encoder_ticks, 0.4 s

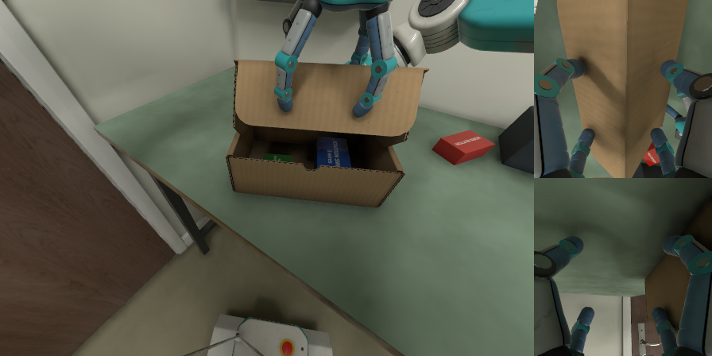R joints 60 28 -62 60 104 -58 -110, 543 -47 845, -2 66 -75, -72 51 47, 100, tips 0 -56 123, 57 0 123, 0 57 123, -56 0 123. L joints 84 19 -72 96 -103 92 137, 399 -21 964, 12 0 -99, 70 71 9, 96, tips 0 54 123, 55 0 123, 0 -55 123, -54 0 123. Torso joints 469. Base. Head 8 48. Camera 154 11 1060, 66 9 -74, 14 -99 0
2733,2364,1346,2733,3229,1391,795,100,0,-56,123,57,0,123,0,57,123,-56,0,123,3009,2266,1229,3140,882,3090,3609,96,0,54,123,55,0,123,0,-55,123,-54,0,123,469,0,0,2048,2139,2594

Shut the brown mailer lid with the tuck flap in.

2733,2363,1347,2732,3230,1390,795,100,0,-56,123,57,0,123,0,57,123,-57,0,123,2979,2255,1208,3110,866,3063,3585,95,0,54,123,54,0,123,0,-54,123,-54,0,123,469,0,0,2048,2140,2593
